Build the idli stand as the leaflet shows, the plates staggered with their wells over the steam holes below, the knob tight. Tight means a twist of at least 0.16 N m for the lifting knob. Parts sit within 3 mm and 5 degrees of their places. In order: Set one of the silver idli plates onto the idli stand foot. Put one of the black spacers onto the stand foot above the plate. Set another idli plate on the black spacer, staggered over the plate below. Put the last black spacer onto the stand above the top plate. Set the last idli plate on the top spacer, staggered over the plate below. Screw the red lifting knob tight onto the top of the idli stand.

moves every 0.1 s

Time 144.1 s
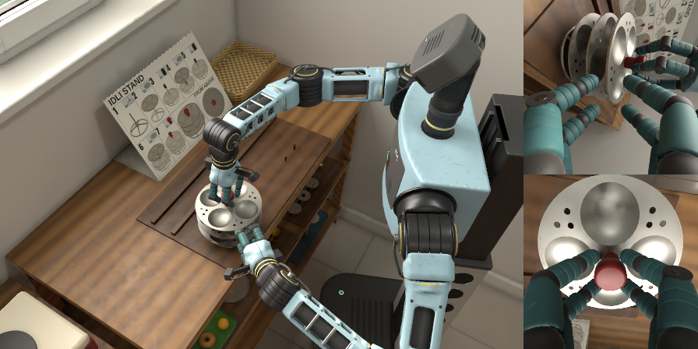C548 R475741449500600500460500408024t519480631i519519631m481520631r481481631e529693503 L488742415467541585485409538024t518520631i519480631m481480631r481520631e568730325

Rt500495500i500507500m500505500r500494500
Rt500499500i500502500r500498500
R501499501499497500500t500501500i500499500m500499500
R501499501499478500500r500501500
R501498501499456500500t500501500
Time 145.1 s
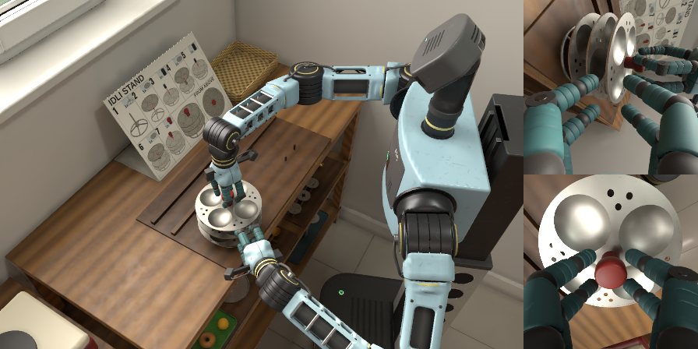C548 R475741449500600499549499413029t519478631i519522631m481522631r481478631e529691504 L488742415467541585485409538024t518520631i519480631m481480631r481520631e568730325

R502500501500424500500
R501499501500423500500
R501499500500423500500
R501499500500423501500
R501499501500424501500
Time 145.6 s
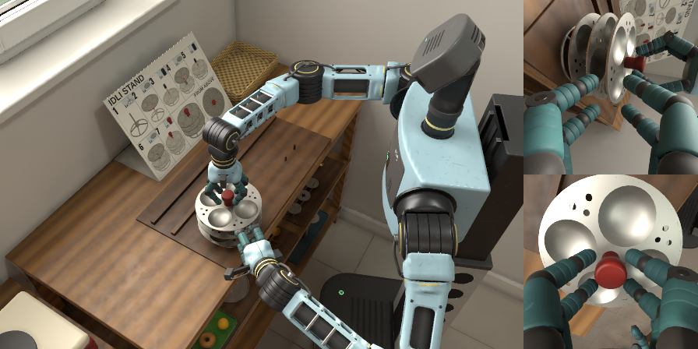C548 R475741449501600500600499505029t519478631i519522631m481522631r481478631e528690504 L488742415467541585485409538024t518520631i519480631m481480631r481520631e568730325

R501499501499424501500
R501499501499424501500
R502500501499423500500
R502500501500423501500
R502500501500423501500
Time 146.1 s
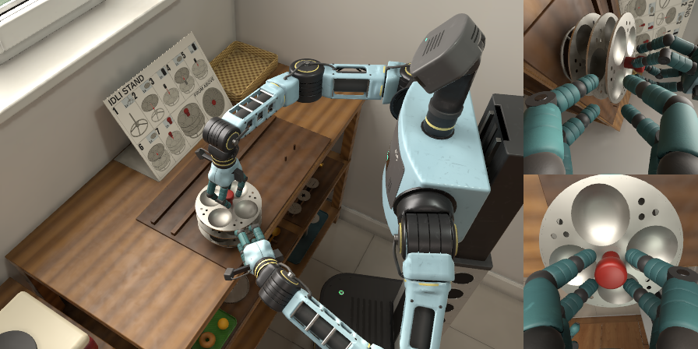C548 R475741449500600499550500587029t519478631i519522631m481522631r481478631e528689504 L488742415467541585485409538024t518520631i519480631m481480631r481520631e568730325

R501499501500423501500
R501499501500424501500
R501499501500424500500
R501499501499424500500
R501499501499423500500
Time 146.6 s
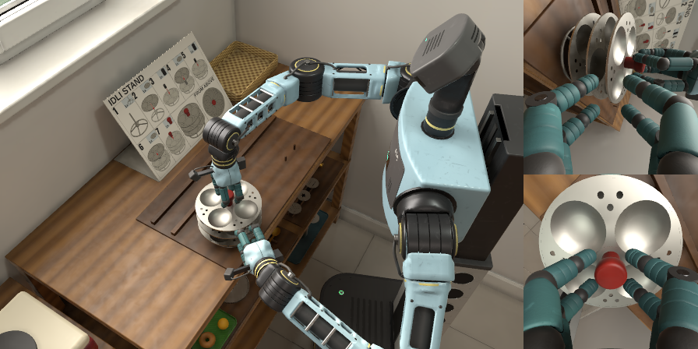C548 R475741449500600500454500589029t519478631i519522631m481522631r481478631e528689504 L488742415467541585485409538024t518520631i519480631m481480631r481520631e568730325

R501499501499423500500
R501500501499423501500
R501500501500423501500
R501500501500424501500
R502499501500424501500
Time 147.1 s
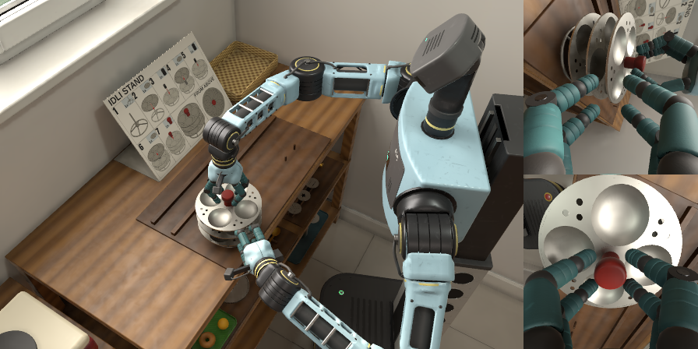C548 R475741449500600499402500518029t519478631i519522631m481522631r481478631e528688504 L488742415467541585485409538024t518520631i519480631m481480631r481520631e568730325

R502499501500427500500
R502499501500445500500
hold
hold
hold
